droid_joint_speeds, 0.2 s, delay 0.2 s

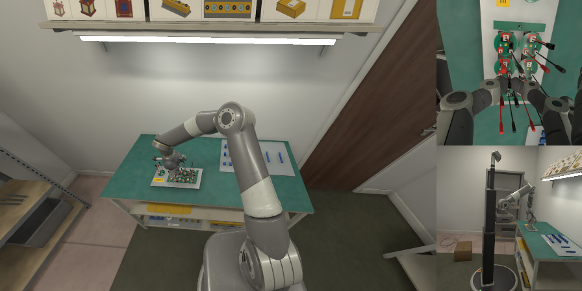R joints -3 53 46 95 -70 61 67, 566 337 136, 11 -2 -99, 98 -19 11, 0, tips 0 -13 175, 30 108 171, 0 10 178, -30 94 177. Torso joints 825. Base. Head -7 46. Camera 20 147 896, 69 -9 -72, -12 -99 0

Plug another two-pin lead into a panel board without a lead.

[0.00, 0.01, 0.00, -0.01, 0.00, 0.00, 0.00, 1.00, 0.000, 0.017, -0.006, 0.000, 0.000, 0.000, 0.000, -0.025, -0.014, 0.000, 0.005, -0.003, 0.000, 0.000, 0.000, 0.00, 0.00, 0.00]
